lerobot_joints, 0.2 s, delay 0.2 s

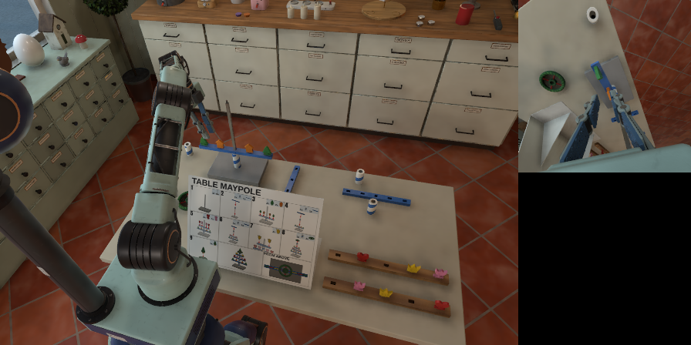R joints -10 64 29 49 -40 85 -44, 640 160 198, -6 -31 -95, 98 -19 0, 26. Torso joints 372. Base. Camera -293 -397 1065, 64 25 -72, 29 -95 -8
{"j1.pos": -10.2, "j2.pos": 63.6, "j3.pos": 28.5, "j4.pos": 48.7, "j5.pos": -39.8, "j6.pos": 85.3, "j7.pos": -44.2, "grip.pos": 19, "t1.pos": 371.5, "forward.pos": 0.0, "left.pos": 0.0, "turn_left.pos": 0.0}

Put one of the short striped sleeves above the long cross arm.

{"j1.pos": -8.1, "j2.pos": 62.8, "j3.pos": 29.8, "j4.pos": 48.1, "j5.pos": -32.9, "j6.pos": 82.8, "j7.pos": -31.8, "grip.pos": 25, "t1.pos": 371.5, "forward.pos": 0.0, "left.pos": -0.2, "turn_left.pos": 0.0}
